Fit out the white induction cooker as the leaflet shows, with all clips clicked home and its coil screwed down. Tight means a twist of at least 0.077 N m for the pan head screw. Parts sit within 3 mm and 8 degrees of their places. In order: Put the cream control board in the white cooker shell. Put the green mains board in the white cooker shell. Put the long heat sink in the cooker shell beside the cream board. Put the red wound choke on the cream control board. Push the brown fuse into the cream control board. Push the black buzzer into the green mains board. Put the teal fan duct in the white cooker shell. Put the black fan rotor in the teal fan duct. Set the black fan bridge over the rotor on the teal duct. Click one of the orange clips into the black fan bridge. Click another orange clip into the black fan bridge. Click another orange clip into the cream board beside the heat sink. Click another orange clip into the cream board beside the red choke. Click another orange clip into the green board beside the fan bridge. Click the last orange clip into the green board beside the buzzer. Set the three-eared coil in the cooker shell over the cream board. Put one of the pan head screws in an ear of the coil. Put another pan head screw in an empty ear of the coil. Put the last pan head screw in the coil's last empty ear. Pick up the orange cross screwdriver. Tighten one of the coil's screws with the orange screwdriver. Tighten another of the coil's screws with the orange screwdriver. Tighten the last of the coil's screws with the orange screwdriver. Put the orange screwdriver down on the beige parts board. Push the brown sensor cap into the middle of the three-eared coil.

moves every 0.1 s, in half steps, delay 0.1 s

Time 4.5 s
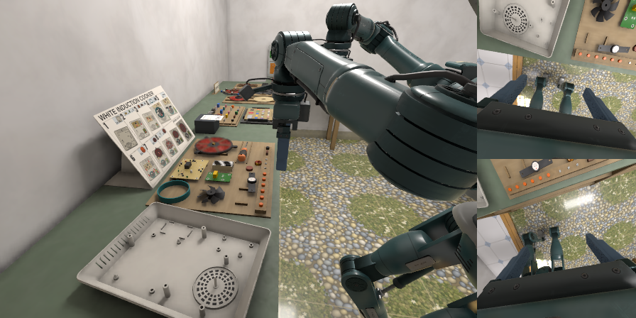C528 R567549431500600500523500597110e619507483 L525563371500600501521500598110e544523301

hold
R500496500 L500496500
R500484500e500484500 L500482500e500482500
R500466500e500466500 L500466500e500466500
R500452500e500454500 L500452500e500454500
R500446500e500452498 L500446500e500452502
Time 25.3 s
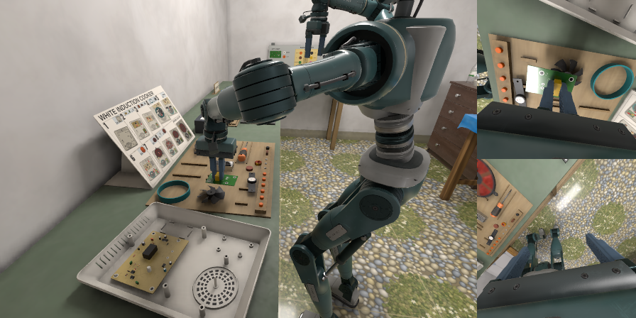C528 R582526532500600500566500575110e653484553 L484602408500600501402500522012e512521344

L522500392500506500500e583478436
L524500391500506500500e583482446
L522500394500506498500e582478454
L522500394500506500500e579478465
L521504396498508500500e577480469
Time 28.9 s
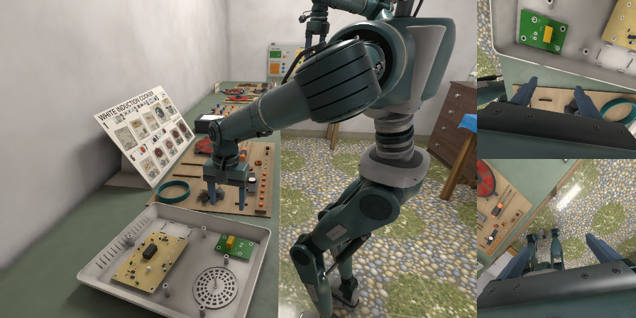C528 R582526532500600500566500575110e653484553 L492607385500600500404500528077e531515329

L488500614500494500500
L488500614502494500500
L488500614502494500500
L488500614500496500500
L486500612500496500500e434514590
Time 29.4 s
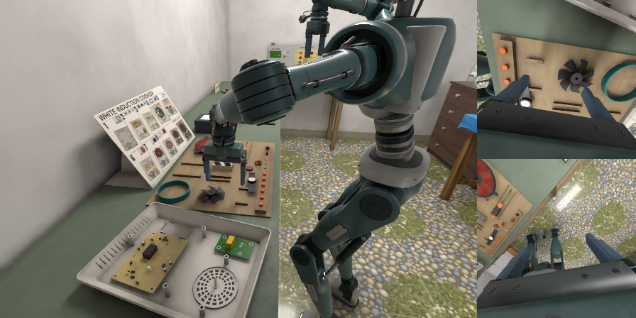C528 R582526532500600500566500575110e653484553 L489607415500600500403500523103e510522346

L488500612500494500500
L488500612502494502500
L490500613502494502500
L488500610500494500500
L490500607500494500500
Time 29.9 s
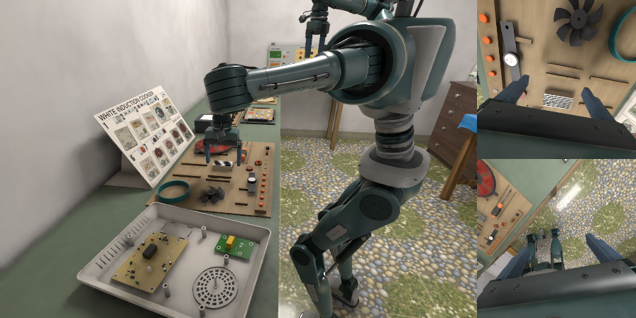C528 R582526532500600500566500575110e653484553 L486607444500600500402499518103e496526372

L492510585
L494526549
L498530518
hold
hold
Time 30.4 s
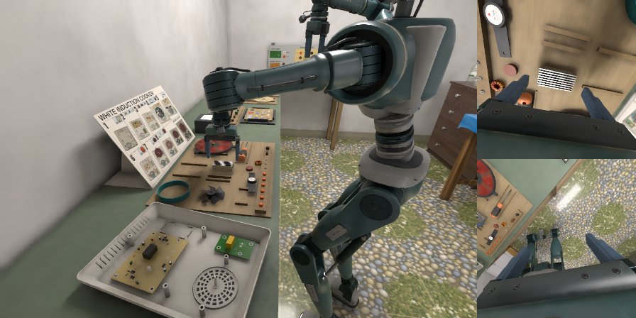C528 R582526532500600500566500575110e653484553 L484611460500600500401500516103e492531390

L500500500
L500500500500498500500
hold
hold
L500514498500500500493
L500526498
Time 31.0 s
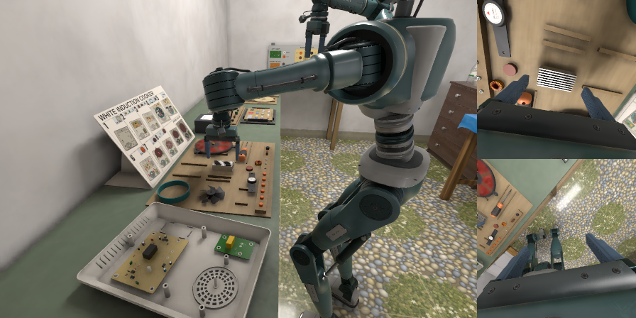C528 R582526532500600500566500575110e653484553 L484611460500600500401500515103e492531390

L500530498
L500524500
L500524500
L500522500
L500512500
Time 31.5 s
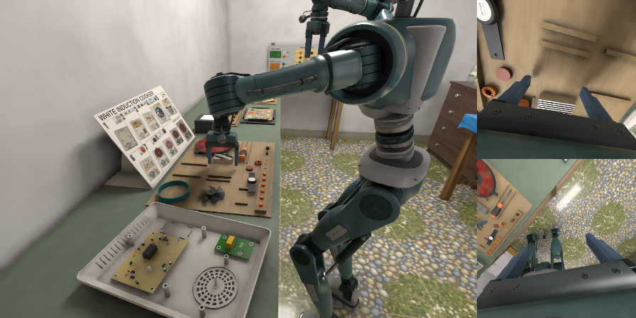C528 R582526532500600500566500575110e653484553 L484618459500600500401500515096e493534391

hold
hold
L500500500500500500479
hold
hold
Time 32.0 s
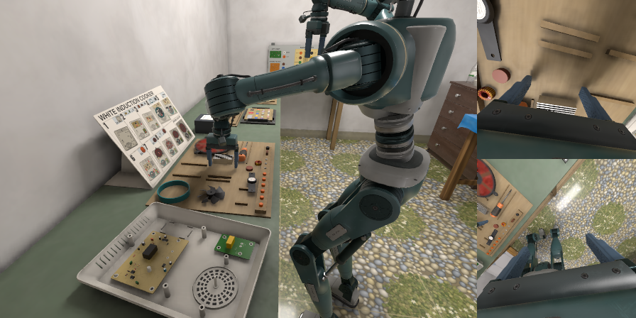C528 R582526532500600500566500575110e653484553 L484620459500600500401500515089e493535392

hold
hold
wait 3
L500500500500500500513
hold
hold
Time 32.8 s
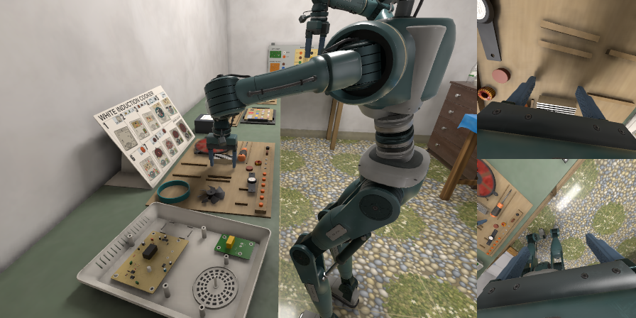C528 R582526532500600500566500575110e653484553 L484620459500600500401500515083e493535392

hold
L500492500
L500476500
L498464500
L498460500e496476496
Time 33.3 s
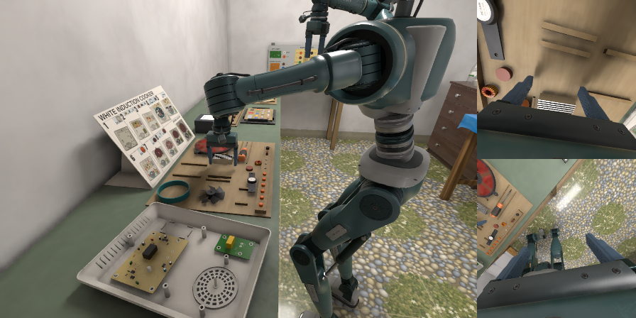C528 R582526532500600500566500575110e653484553 L484616459500600500401500515088e493534391

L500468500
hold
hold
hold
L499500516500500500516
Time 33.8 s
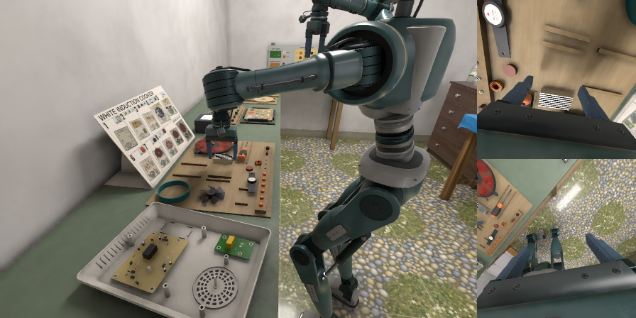C528 R582526532500600500566500575110e653484553 L484611459500600500401500515088e492530390

L499500534500498500500
L499500550500496500500
L499500556500496500500
L499500550
L499500536500498500500
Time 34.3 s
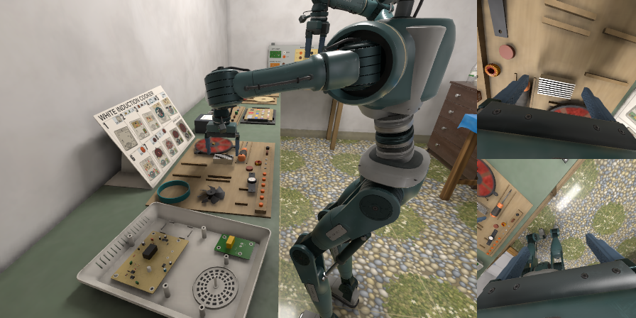C528 R582526532500600500566500575110e653484553 L483611470500600500401500513104e492531399

L500500518
L499500506
hold
hold
L500512500500500500492
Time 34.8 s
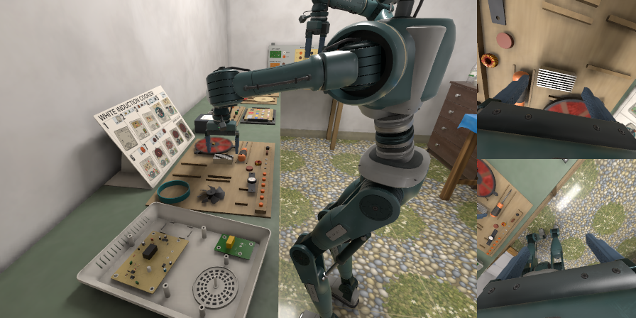C528 R582526532500600500566500575110e652484553 L483611474500600500401500512104e492532404

L500526500
L502530500
L500526500
L500522500
L500520500
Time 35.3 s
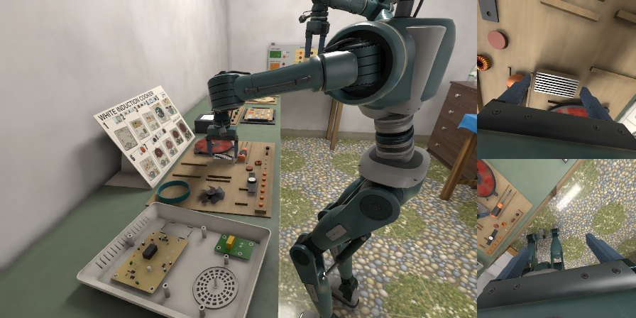C528 R582526532500600500566500575110e653484553 L483617474500600500401500512096e493535405

L500514500
hold
hold
L500500500500500500479
hold
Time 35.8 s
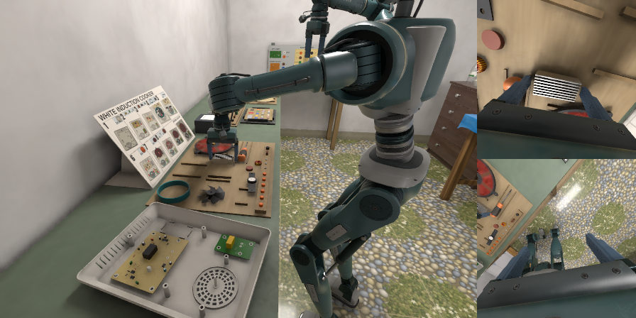C528 R582526532500600500566500575110e653484553 L483620474500600500401500512096e493536406

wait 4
L500498500500500500494
hold
hold
hold
L500500500
hold
hold
L500482500
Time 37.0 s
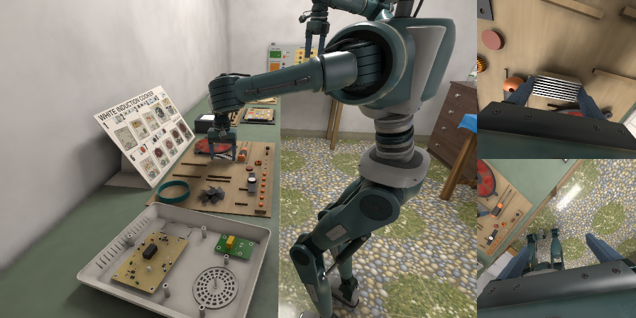C528 R582526532500600500566500575110e653484553 L483620473500600500401500512079e493536406

L500462500
L500436500
L499424492
L489428463500502500500
L481450429500504500500
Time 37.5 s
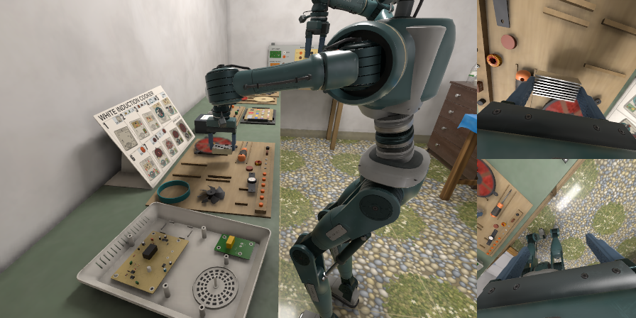C528 R582526532500600500566500575110e653484553 L483606472499600500401499512079e492531402

L473474404500506500500
L472492396500506500500
L472500392498506500500
L472500394498506500500e520484414
L470500394500508498500
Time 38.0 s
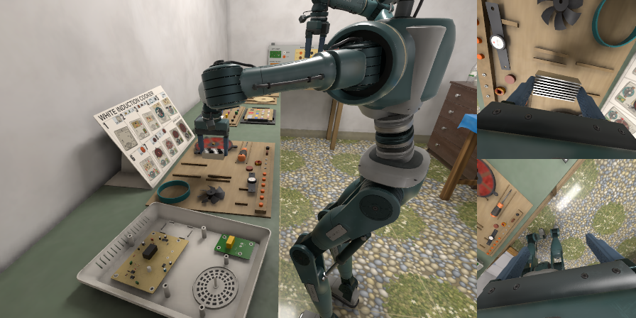C528 R582526532500600500566500575110e653484553 L476601446499600500402499517079e493526379

L470500394500508498500
L472500392498506500500
L472500394500506500500
L472500392500506500500
L472500394500506500500
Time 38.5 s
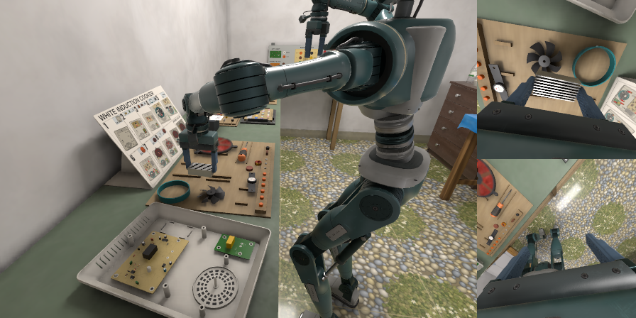C528 R582526532500600500566500575110e653484553 L469601418500600501403500524079e502523358

L472498392498506500500
L470498392498506500500
L470500394500506500500
L472502396500508500500
L475506404500508500500
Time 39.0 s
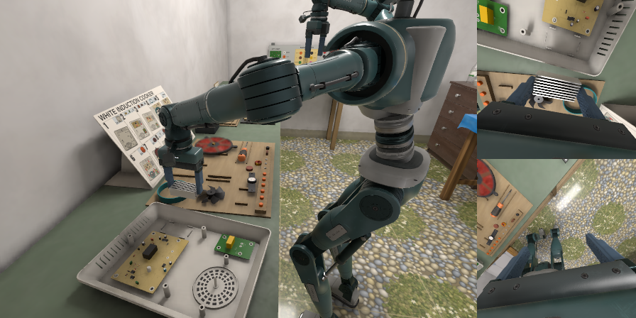C528 R582526532500600500566500575110e653484553 L461601390500600500404500529079e512521344

L478514416500506500500
L485532443
L493550472
L497552492
L500546498
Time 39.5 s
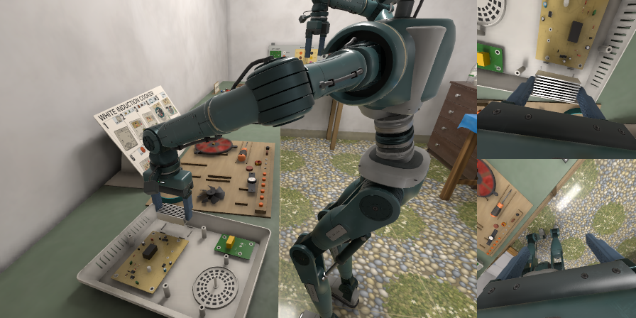C528 R582526532500600500566500575110e653484553 L457609374500600500405500533079e516521341

L500528500
hold
hold
L502498500
L502500500
L500506500
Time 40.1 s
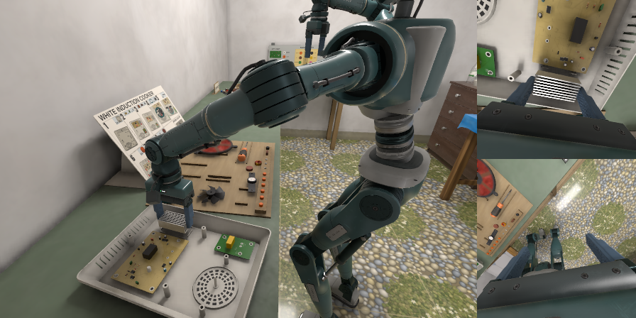C528 R582526532500600500566500575110e653484553 L457614374499600500405499533079e514522343

L500514500
L502516500
L502514500
L500512500
L500512500
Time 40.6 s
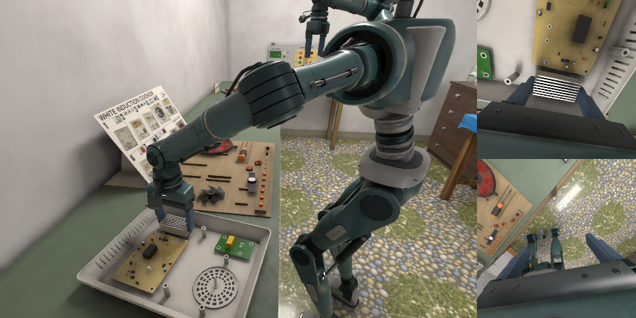C528 R582526532500600500566500575110e653484553 L457617374499600500405499533079e513522343

L500508500
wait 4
L502500502
hold
hold
L502502502500500498511
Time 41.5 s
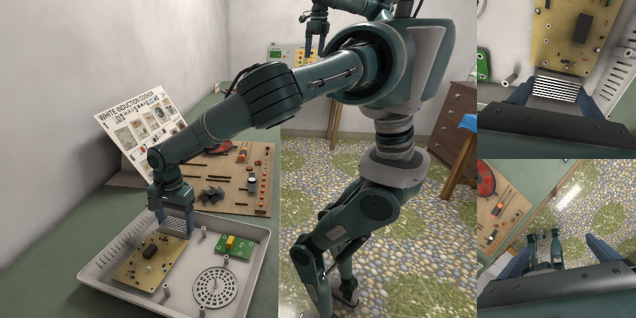C528 R582526532500600500566500575110e652484553 L457619374499600500406499533079e512523344

hold
L500500500500500500500
hold
L500490500
L500472500
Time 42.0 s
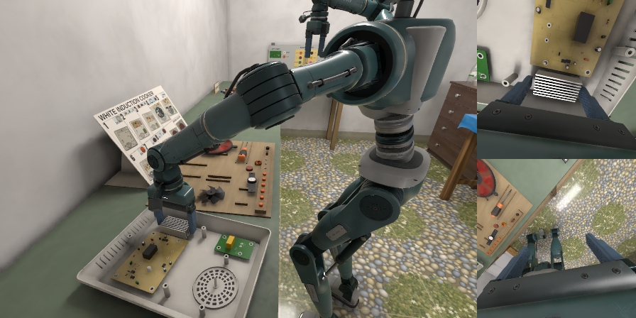C528 R582526532500600500566500575110e653484553 L457619374500600500406500533090e512523344

L503454506500498500464
L509440513500494500500
L521448530500484500500
L535472551500472500500
L544494566500464500500
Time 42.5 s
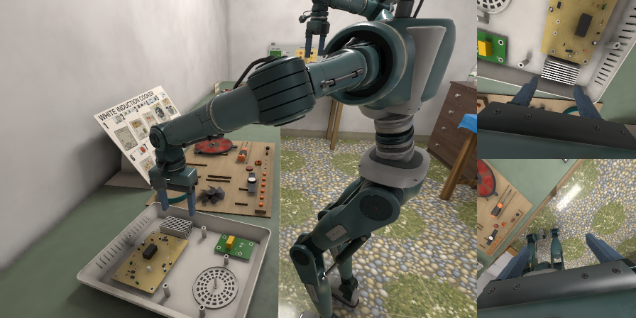C528 R582526532500600500566500575110e652484553 L460607378499600500403499525065e516520340

L549500574500460500500
L549500574500460500500
L549500572500460500500
L549502572500460500500
L549500572500462498500
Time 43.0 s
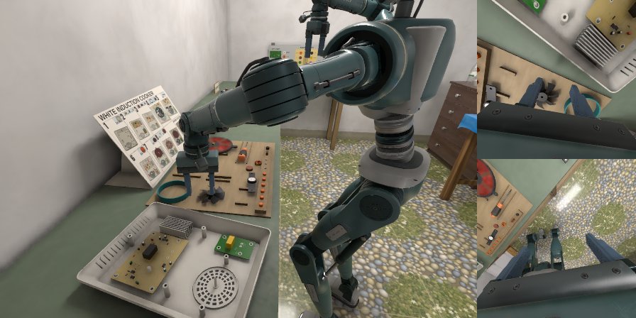C528 R582526532500600500566500575110e652484553 L473607398499600500401499490054e514521342

L549500574500460500500e472504529
L547500574500460500500e469502533
L547500572502460500500e469504537
L549500572500460500500
L549500572500460500500
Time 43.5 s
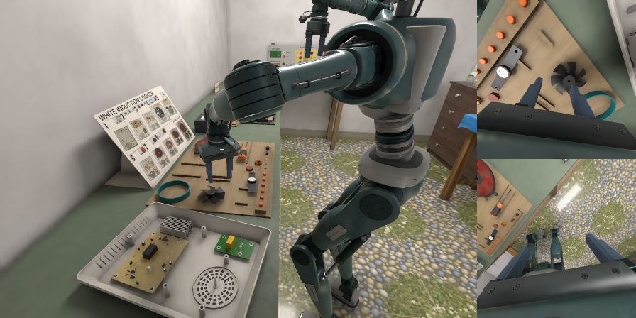C528 R582526532500600500566500575110e653484553 L486607417500600500411500455054e507523350

L549500574500460500500
L549500572500460500500
L549500574502460500500
L549500574502460500500
L551500574500460500500e472514571
